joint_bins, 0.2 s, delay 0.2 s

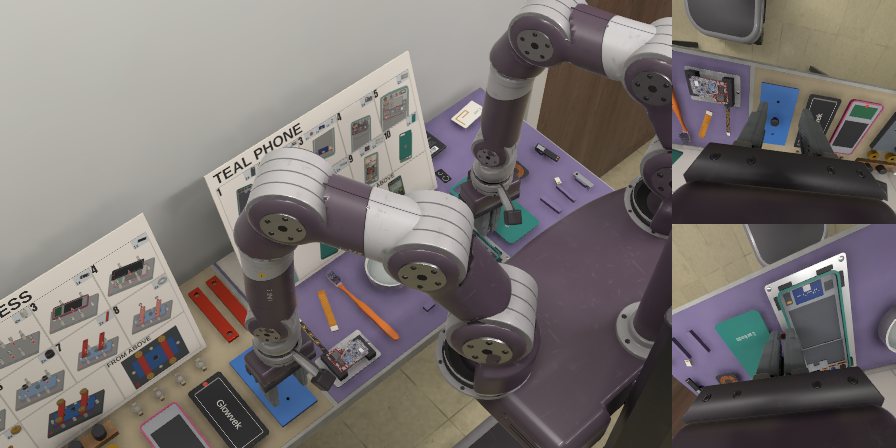R joints -18 25 56 96 -7 4 35, 326 -104 44, -1 -1 -100, 18 98 -1, 9. L joints 39 32 28 117 2 3 -42, 286 373 91, 0 0 -100, 0 100 0, 45. Torso joints 798. Base. Camera -296 679 1401, 48 -35 -81, -63 -77 -4

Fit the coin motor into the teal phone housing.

109 130 131 121 126 131 136 18 128 130 125 130 128 127 128 122 128 128 128 128
